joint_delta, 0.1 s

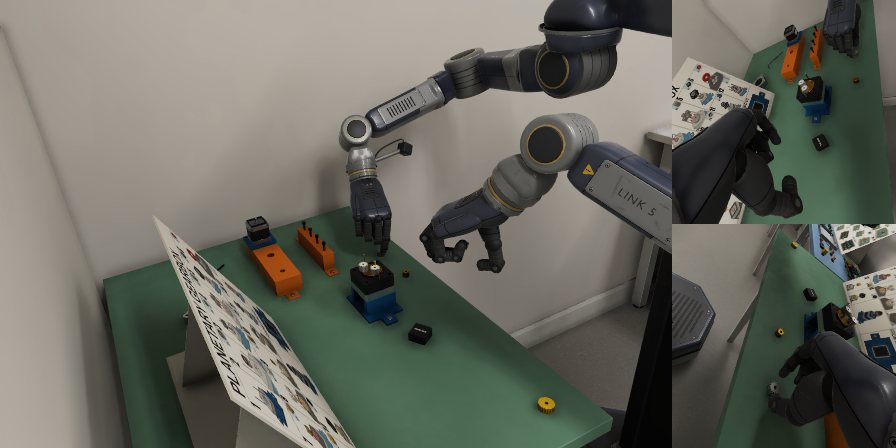R joints 88 77 -103 80 117 -71 -91, 381 -396 29, 0 0 -100, 26 96 0, 13, tips 15 27 124, 15 67 126, 7 43 74, -10 40 66, -21 39 60. L joints 20 70 -74 103 59 -75 22, 433 -60 171, 0 0 -100, -57 82 0, 27, tips 16 -18 107, 16 -76 108, 6 -44 74, -10 -40 66, -22 -39 60. Torso joints 558. Base. Camera 846 462 607, -35 -81 -47, -90 44 -9

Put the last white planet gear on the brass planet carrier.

R498493488492499512490501t500500500i500501500m500500500r500500499l500500500 L500500500500500500500501t500500500m500500500r500500500l500500500 B500500500
